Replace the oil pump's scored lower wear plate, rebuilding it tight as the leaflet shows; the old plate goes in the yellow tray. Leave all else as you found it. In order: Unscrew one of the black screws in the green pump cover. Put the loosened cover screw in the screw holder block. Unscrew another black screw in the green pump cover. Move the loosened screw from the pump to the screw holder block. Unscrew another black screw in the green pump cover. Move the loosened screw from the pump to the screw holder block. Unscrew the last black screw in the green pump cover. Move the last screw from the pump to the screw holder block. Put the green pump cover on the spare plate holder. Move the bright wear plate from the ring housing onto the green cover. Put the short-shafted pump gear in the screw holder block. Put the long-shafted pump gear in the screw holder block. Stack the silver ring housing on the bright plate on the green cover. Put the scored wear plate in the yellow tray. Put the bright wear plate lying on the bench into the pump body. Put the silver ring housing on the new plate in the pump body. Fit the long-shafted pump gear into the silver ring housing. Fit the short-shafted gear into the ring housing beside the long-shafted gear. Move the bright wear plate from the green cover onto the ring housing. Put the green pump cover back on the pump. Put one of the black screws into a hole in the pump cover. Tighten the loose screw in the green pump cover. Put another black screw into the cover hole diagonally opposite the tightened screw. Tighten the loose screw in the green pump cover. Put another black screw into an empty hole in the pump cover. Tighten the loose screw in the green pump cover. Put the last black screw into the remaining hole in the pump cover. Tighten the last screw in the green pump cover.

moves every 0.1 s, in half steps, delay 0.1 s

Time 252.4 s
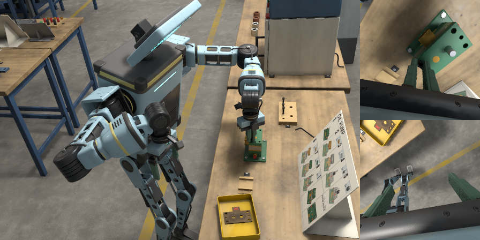C536 R464724488500600501448501415110e393695471 L550776574501600501596499526012e558711649

L502504502500504500500
hold
hold
L502504502502488500510
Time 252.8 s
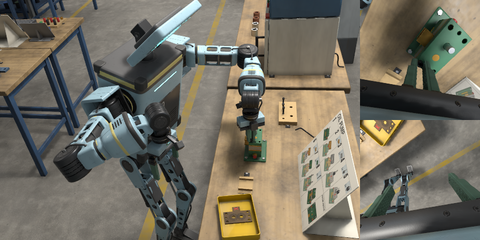C536 R464724488500600501448501415110e393695471 L550776574501600501598499522012e558711649

L502504502502470500507
L500504502500438500500
L500498500498406498500e500500502
L500498500498390498500
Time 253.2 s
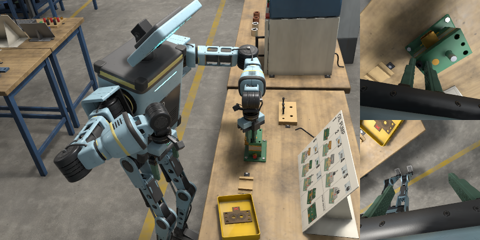C536 R464724488500600501448501415110e393695471 L551777574501600501584498554019e558712649

L500500500500388498500
L500502500500388498500
L500500498500388498500e500502500
L500500500500388498500
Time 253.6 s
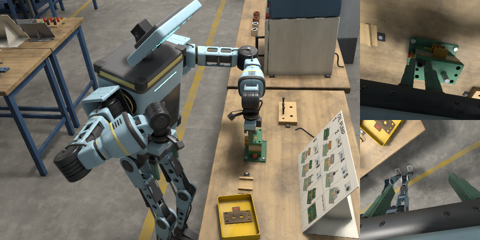C536 R464724488500600501448501415110e393695471 L551777574501600501515499599019e558713649

L500500500498386498500
L500502500498386498500
L500500500500388498500e498504500
L500500500500388500500
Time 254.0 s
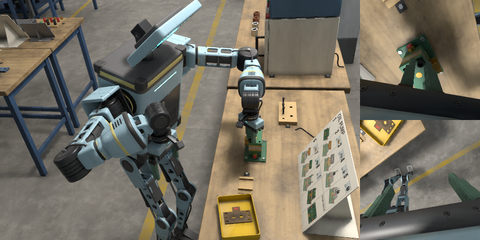C536 R464724488500600501448501415110e393695471 L551777574502600501427500568019e558715649

L500500500498388500500
L500504502500388498500e500508502
L500500500500388498500
L500500500498386498500
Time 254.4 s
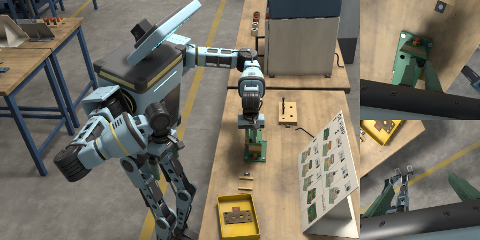C536 R464724488500600501448501415110e393695471 L551777574501600502400501501019e558716650

L500500500498384498500e500506502
L500500500500384498500
L500500500500382500500
L500500500498382500500
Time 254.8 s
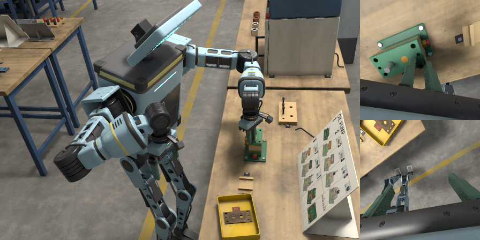C536 R464724488500600501448501415110e393695471 L551777574501600502436502423019e558718650

L500500500498382498500e498508502
L500500500500382498500
L500500500500382498500
L500502500498382498500e498510500
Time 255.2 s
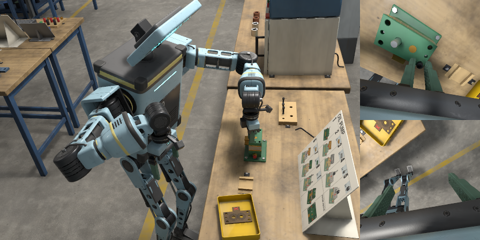C536 R464724488500600501448501415110e393695471 L551777574501600502520501402019e557720650

L500502500498382498500
L500500500500400498500
L500500500500446500500
hold
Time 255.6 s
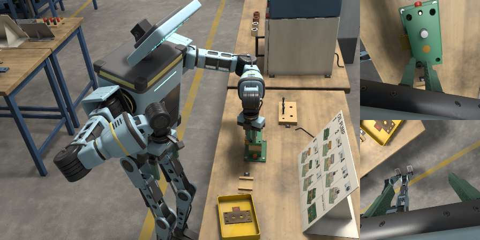C536 R464724488500600501448501415110e393695471 L551777574501600502583500444019e557723650

hold
L498500500500512500481
L498500500500530500500
L502500498500566500500
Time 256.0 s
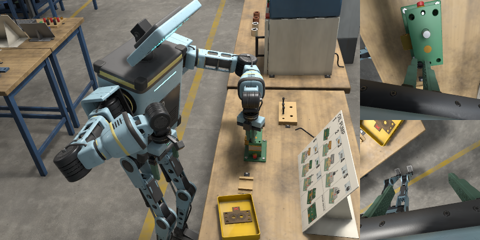C536 R464724488500600501448501415110e393695471 L551777574501600501581500441012e557723650

L502500498500600502500e504484500
L502500498500616502500
L502500500500618500500
L502500500502618500500e502486500
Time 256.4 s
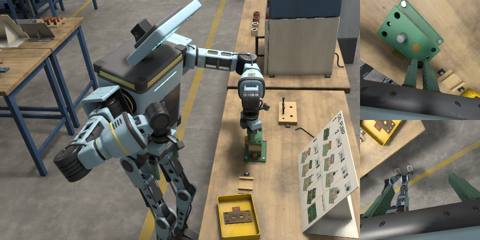C536 R464724488500600501448501415110e393695471 L551777574501600501519501402012e557721650

L500500500502618502500
L500500500502618502500
L502500500502618502500e502486498
L502500502502616502500
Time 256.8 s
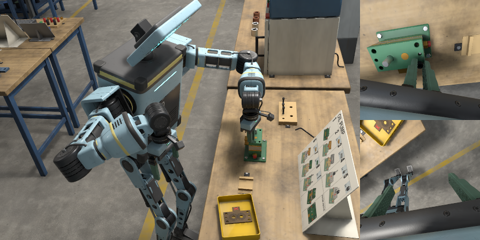C536 R464724488500600501448501415110e393695471 L551777574501600501435502424012e557719650

L502500502502614500500
L502500502500612500500
L502500502502612502500e502486500
L502500502502612502500
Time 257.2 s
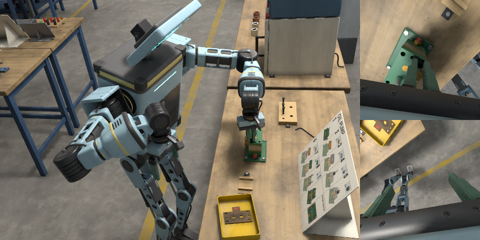C536 R464724488500600501448501415110e393695471 L550777574501600501401501511012e558716649

L504500502502612500500
L504500502502612500500
L504500502502612500500e502488500
L504500502502612502500
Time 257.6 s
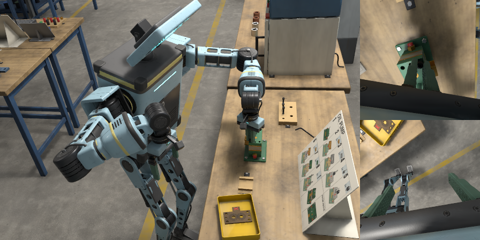C536 R464724488500600501448501415110e393695471 L550777574501600501434500576012e558715649

L506500502502612502500
L506500502500612500500e500490500
L506500502500612500500
L506500500500612500500
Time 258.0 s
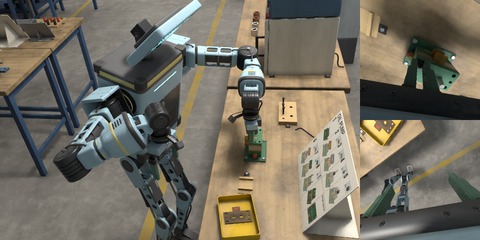C536 R464724488501600501448501415110e393695471 L550777574501600501525499597012e558713649

L506500500500612500500e502492500
L506500500500612500500
L506500500500612500500
L506500500500598500500
